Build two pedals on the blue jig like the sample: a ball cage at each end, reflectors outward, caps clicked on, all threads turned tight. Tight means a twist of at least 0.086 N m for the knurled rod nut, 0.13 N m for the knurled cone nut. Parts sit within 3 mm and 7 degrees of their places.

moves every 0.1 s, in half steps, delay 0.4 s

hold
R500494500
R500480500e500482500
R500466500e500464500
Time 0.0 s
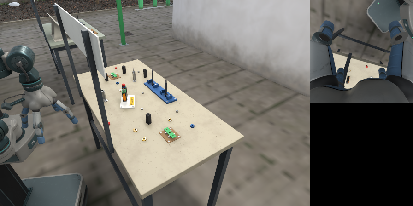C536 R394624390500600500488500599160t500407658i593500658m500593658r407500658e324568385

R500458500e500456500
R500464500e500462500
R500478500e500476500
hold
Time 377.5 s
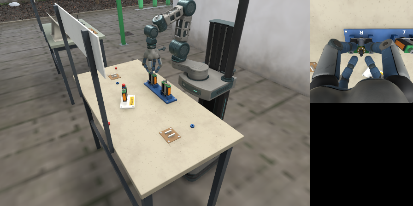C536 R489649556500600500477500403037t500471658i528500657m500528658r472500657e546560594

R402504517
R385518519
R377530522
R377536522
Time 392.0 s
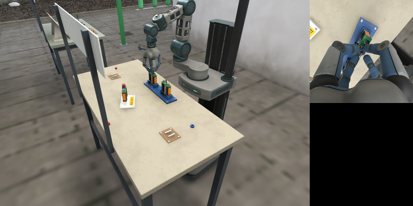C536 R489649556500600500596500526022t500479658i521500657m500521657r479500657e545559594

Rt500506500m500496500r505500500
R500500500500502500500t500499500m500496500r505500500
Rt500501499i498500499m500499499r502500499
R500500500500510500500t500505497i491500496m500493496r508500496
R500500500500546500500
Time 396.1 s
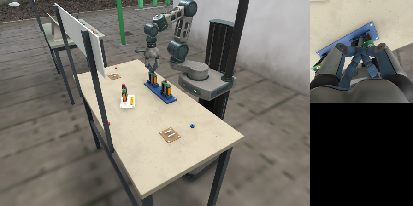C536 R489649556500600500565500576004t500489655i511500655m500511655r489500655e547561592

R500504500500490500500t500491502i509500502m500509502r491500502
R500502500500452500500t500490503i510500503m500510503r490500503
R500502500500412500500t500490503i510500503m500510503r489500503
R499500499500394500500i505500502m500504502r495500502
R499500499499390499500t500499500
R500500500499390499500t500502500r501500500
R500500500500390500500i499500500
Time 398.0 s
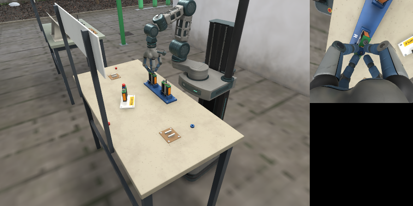C536 R489650556500600500404500471023t500479658i521500658m500521658r479500658e545559594

R500500500500390500500
R501500499501390501500
R501498499501390501500
R500498500500392500500
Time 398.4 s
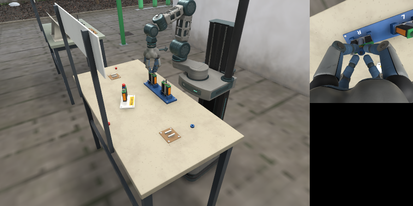C536 R489650556500600499465500406023t500479658i521500658m500521658r479500658e545559594

R499500501500392500500
R500500500500392500500
R500500500500390500500
R500500500500390500500
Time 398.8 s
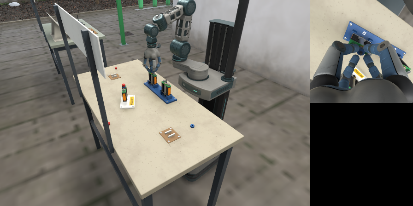C536 R489649556500600500535500406023t500479658i521500658m500521658r479500658e545559594

R500500500500390500500
R500500500501398501500
R500500500501436501500
R500500500500478500500
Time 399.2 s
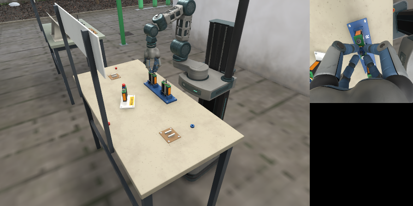C536 R489649556500600500592500461023t500479658i521500658m500521658r479500658e545559594

hold
hold
Rt500506500i495500500m500494500r506500500
hold
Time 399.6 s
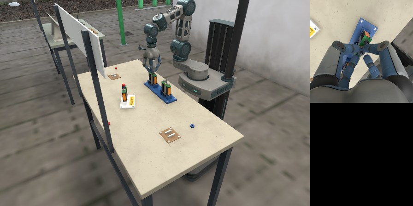C536 R489649556500600500596500528023t500479658i521500658m500521658r479500658e544559594

Rt500506500i494500500m500494500
R500500500500502500500t500501499i494500499m500499499r506500499
Rt500506497i494500497m500492496r507500497
R500502500500508500500t500507496i492500495m500490494r508500495
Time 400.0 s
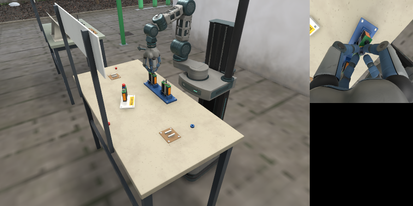C536 R489649556500600500596500529016t500483658i518500658m500518658r482500658e544559594

R500502500500546500500m500491496r507500496
R500502500500588500500t500504498i494500497m500493497r506500497
R500504500500606500500t500503499i495500498m500494498r505500498e497498503
R500504500500610500500t500504499i494500497m500493497r506500497
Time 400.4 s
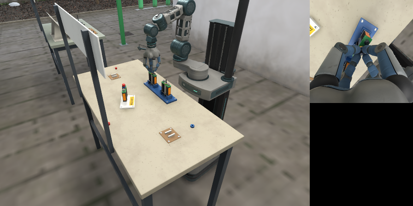C536 R489649556500600500596500527011t500485657i515500658m500516657r485500658e545559594

R501502501500610500500t500504498i492500496m500492496r507500496
R500504500500612500500t500505497m500491495r508500495
R500504500500612500500t500506497i491500495m500490494r509500495
R500504500499610499500t500507497i490500495m500489494r510500495
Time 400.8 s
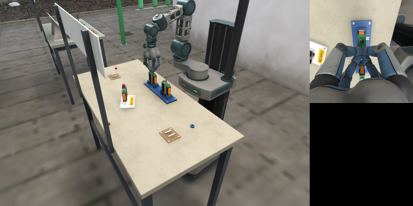C536 R489649556500600500590500457004t500489656i512500655m500511656r489500655e544559595

R500504500499610499500t500508496i488500494m500487493r511500494
R501502499500610500500i487500493m500486492r512500493
R501504499501612499500t500509495i486500492m500485491r513500492
R501504499500612500500i485500491m500484490r514500491
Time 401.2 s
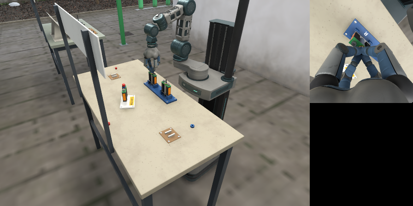C536 R489649556499600500540500408003t500489656i512500655m500511655r489500655e545559595

R501502499500610500500t500510494i484500490m500483490r516500490e496498501
R500502500499610499500t500511493i483500489m500482489r517500489
R500502500499610499500t500512493i482500489m500481488r518500489
R501502499500610500500t500513493i481500488m500480488r519500488
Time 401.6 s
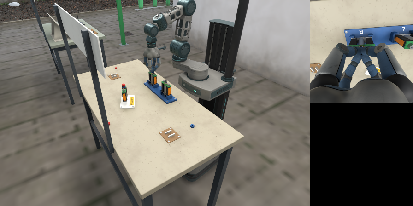C536 R489649556500600500460500408003t500489656i511500655m500511656r489500655e545559594

R501502499500610500500t500513492i480500487m500479487r520500487
R500502500500610500500
R500502500500610500500
R500502500500610500500
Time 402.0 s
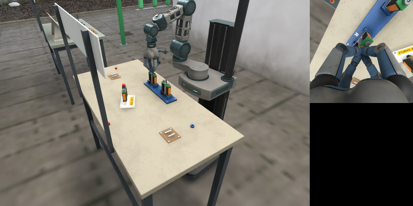C536 R489649556500600500403500476003t500489656i511500655m500511656r489500655e545559594

R500502500500610500500e499500501
R500502500500610500500
R500502500499608501500
R500502500500610500500
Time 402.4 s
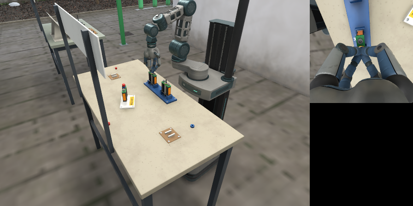C536 R489649556500600500411500545003t500489656i511500655m500511656r489500655e546560594

R500502500500610500500
R500502500500610500500
R500502500500610500500
R500502500500602500500e501500499
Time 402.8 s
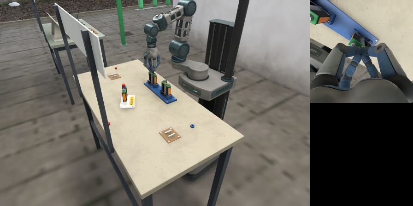C536 R489649556500600500481500598003t500489656i511500655m500511656r489500655e546560593

R500502500500564500500
R500502500500524500500
hold
hold
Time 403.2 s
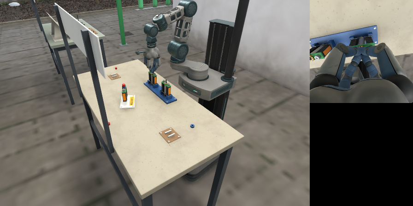C536 R489649556500600500550500587003t500489655i511500655m500511656r489500655e547561592

Rm500480487
R500502500500498500500t500508495i487500492m500486491r513500492
Rt500498499i499500498m500499498r500500498
R500502500500490500500t500491502i508500502m500508502r491500502
R500502500500452500500t500490503i510500503m500510503r489500503
R500502500499412501500t500490503i511500503m500511503r489500503
R500500500499394501500t500496501i509500502m500506502r495500502
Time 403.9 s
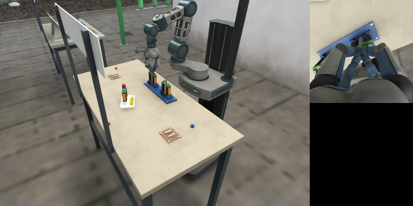C536 R489649556500600500566500576003t500489655i511500655m500511655r489500655e547560592

R500500500500390500500t500499500i503500501m500502500
R500500500500390500500t500501500i499500500r501500500
R500500500500392500500
R500500500500392500500
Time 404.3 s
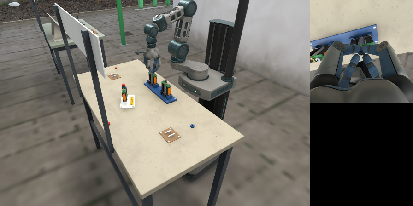C536 R489650556500600500537500593021t500479658i519500657m500519657r480500657e546560592

R500500500500390500500
R500500500500390500500
R500500500500390500500
R499500499500390500500
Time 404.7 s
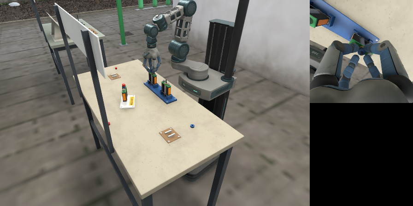C536 R489650556500600500449500586024t500479658i522500658m500521657r479500658e546560593

R500500500500390500500
R500500500500392500500
R500500500500392500500
R500500500500390500500
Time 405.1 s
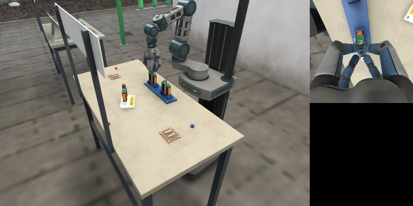C536 R489650556500600500402500521023t500479658i521500658m500521657r479500658e545560594

R500500500500390500500
R500500500500390500500
R500500500501390501500
R500500500501392501500
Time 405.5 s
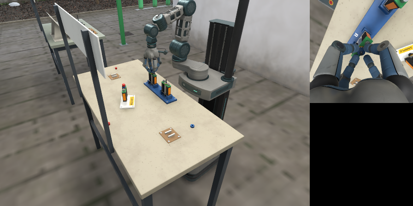C536 R489650556500600500412500452023t500479658i521500658m500521657r479500658e545559594

R500500500500392500500
R500500500500390500500
R500498500500390500500
R500498500500390500500
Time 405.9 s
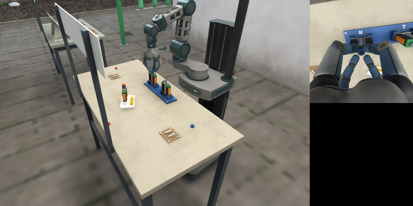C536 R489650556500600500476500403023t500479658i521500658m500521657r479500658e545559594

R500500500500390500500
R500502500500392500500
R500500500500392500500
R500500500500390500500
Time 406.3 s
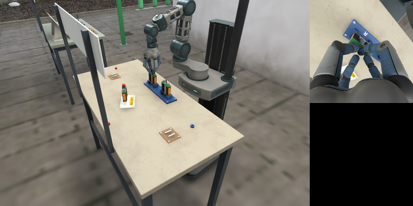C536 R489650556500600500554500416023t500479658i521500658m500521657r479500658e545559594

R500500500500398500500
R500500500499436501500
R500500500499476501500
hold
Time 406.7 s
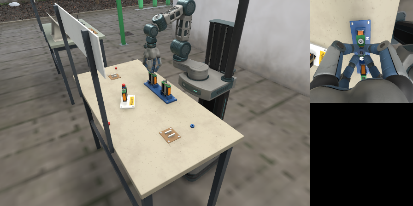C536 R489650556500600500598500481023t500479658i521500658m500521657r479500658e544559594

hold
Rt500506500i494500500m500495500r505500500
R500498500500502500500
Rt500506500i494500500m500495500r505500500
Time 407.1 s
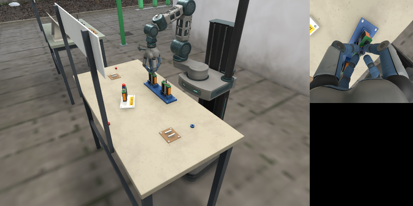C536 R489650556500600500595500530023t500479658i521500658m500521657r479500658e545559594

R500500500500502500500t500501500i494500500m500495500r506500500
Rt500500499i499500499m500495500r503500500
R501502499500510500500t500506497i492500496m500493497r507500497
R501502499501546499500t500508497i491500495m500493496r508500495
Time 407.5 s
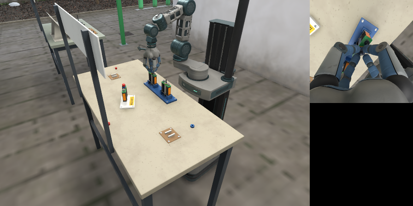C536 R489650556500600499596500529015t500483658i517500658m500518658r483500658e545559595

R500502500501584499500
R500504500500604500500i493500497m500495497r506500497
R501504501500610500500t500504498i492500496m500494497r505500497e496498504
R501504501500610500500t500504498i491500495m500493496r506500497
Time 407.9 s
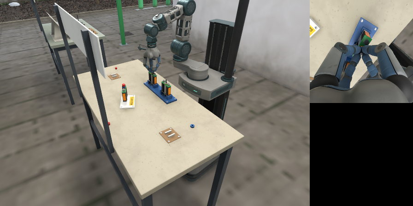C536 R489649556500600500599500515007t500487657i513500657m500513657r487500657e545559594

R503504500500608500500t500505497i490500495m500491495r507500496
R501504499501608499500i490500495m500491495r510500495
R501502499499608499500t500506496i489500494m500490494r511500494
R500502500499610499500
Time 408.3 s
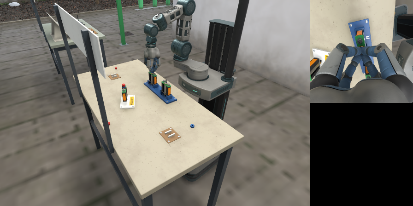C536 R489649556499600500581500441004t500489656i511500656m500512656r488500656e545559595

R499502499500610500500t500508496i487500493m500488493r513500493
R499502499500608500500i486500492m500487493r514500492
R499502499500608500500t500509495i485500491m500486492r515500491
R499502499500608500500t500510495i484500490m500485491r517500490
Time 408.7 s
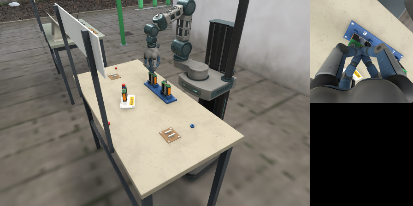C536 R489649556500600500524500403003t500489655i511500656m500511655r488500656e545559595

R499502499500608500500t500511494i482500489m500484490
R500502500500608500500i481500489m500483490r519500489
R500502500500608500500t500512493i480500488m500481489r520500488
R500502500500608500500t500513493i479500487m500480488r521500487
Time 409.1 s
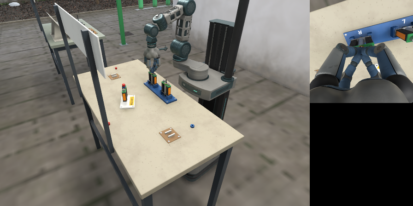C536 R489649556500600500446500416003t500489656i511500656m500511655r488500656e545559594

R500502500499608501500t500514492i478500486m500479487r522500486e499498501
R500502500499608501500i477500485m500478486r523500485
R500502500500608500500t500515491i476500484m500477485r524500484
R500502500500608500500t500516490i475500483m500476484r525500483
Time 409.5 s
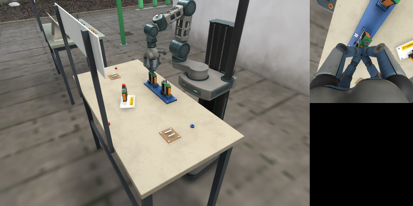C536 R489649556500600500402500480003t500489656i511500656m500511655r489500656e545559594

R500502500500606500500
R500502500500592500500
R500502500500578500500
R500502500500572500500
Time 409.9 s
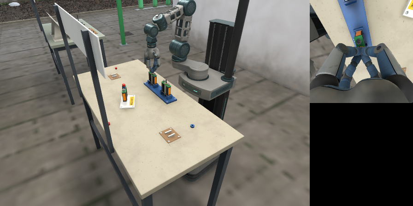C536 R489649556500600500418500557003t500490656i511500656m500511655r489500656e545559594

R500502500500572500500e500500503
R500502500500572500500
R501502501499566501500
R500502500500542500500
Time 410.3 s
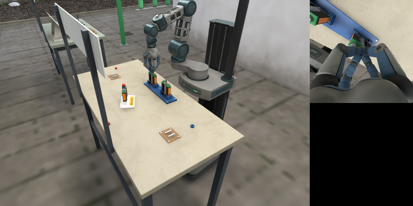C536 R489649556500600500469500595003t500490656i511500656m500511655r489500656e546560593

R500502500500516500500
hold
R501502501500502500500
hold
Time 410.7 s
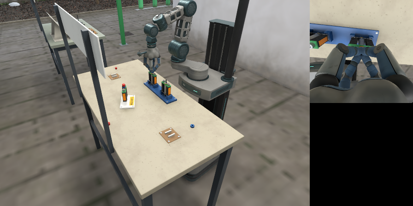C536 R489649556500600500516500599003t500489656i510500656m500512656r489500656e546560593

Rt500509494i484500489m500483489r516500489
Rt500497499i499500497m500499497r501500497
Rt500489501i511500501m500510501r490500501
Rt500487502i513500502m500512502r487500502
Rt500488503i514500503m500513503r487500503
Rt500496502i507500502m500506502r494500502
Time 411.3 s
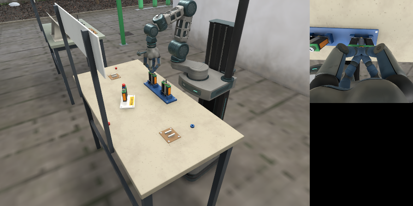C536 R489649556500600500519500598003t500489656i511500656m500512656r489500656e546560593

Rt500500501i502500501
Rt500501500i499500500m500499500
R499496499t500495500i504500500m500505500r495500500
R500484500i505500500
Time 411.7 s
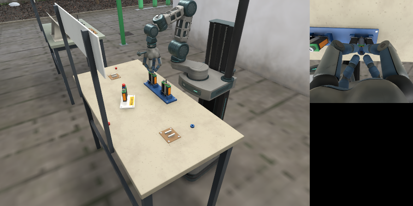C536 R489650556500600500520500598028t500476657i523500657m500523657r477500657e546560593

R501470499t500495500
R506462489500498500500
R512460475500494500500
R525468451500480500500
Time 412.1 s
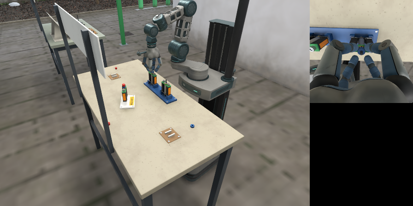C536 R489649556500600500520500598032t500474658i525500658m500525658r475500658e546560593

R537478431500464500500
R541490419501452499500
R542498414501444499500
R544504416499440499500
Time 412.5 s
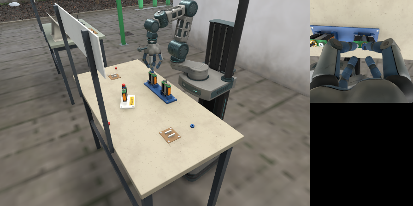C536 R491641552500600500516500599039t500471658i529500658m500529658r471500658e548561594

R542508420499436499500
R540510423499434499500
R540512423500432500500
R539512426500432500500
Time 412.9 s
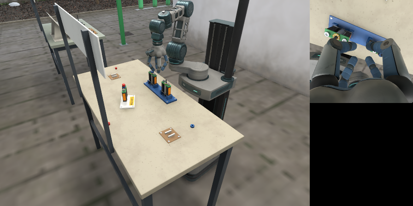C536 R501639533500600500474500596039t500471658i529500658m500529658r471500658e540561592

R538514427499430499500
R537514428499430499500
R537514428499430499500
R537516428499430499500
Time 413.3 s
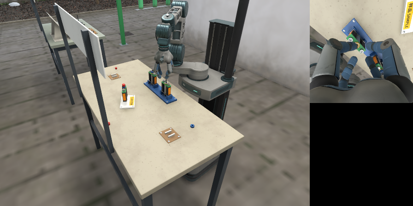C536 R508641518499600501435499576039t500471658i529500658m500529658r471500658e534560585

R535518430499430499500
R535518430500430500500
R537518428499430501500
R538520427497432500500
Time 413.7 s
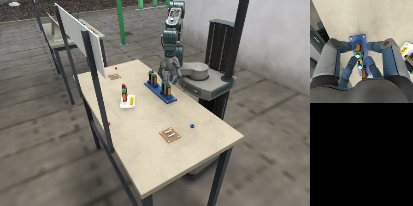C536 R516645502500600501405500532039t500471658i529500658m500529658r471500658e529559572

R538522427499432499500
R538524427499434499500
R540526423500436500500
R541528421499438501500
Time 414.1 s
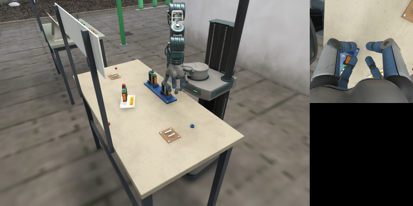C536 R525649485500600500403500474039t500471658i529500658m500529658r471500658e527559552

R542530420497442500500
R541532421499448499500e516528418
R538534424500456500500
R532536435499474501500
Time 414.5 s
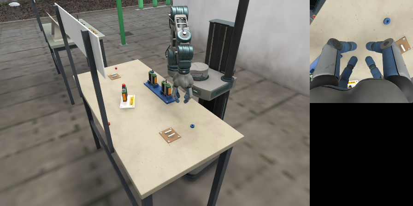C536 R532654470500600501423500436039t500471658i529500658m500529658r471500658e529560539

R529536447497490500500
R519530468
R509522483
hold
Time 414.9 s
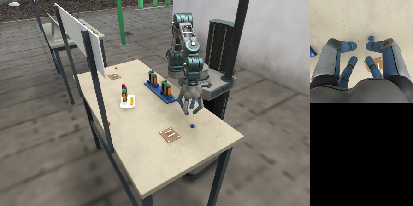C536 R542662452500600501452501412039t500471658i529500658m500529658r471500658e534567517

R500502497
R500500500
hold
R500502500
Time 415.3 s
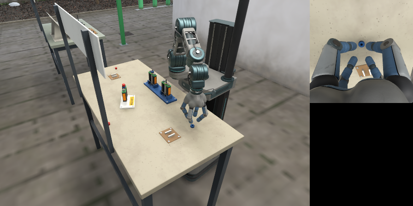C536 R544667447500600500453500412039t500471658i529500658m500529658r471500658e535569511

R500514500
R501528501
R500544503
R500550503
R500542503
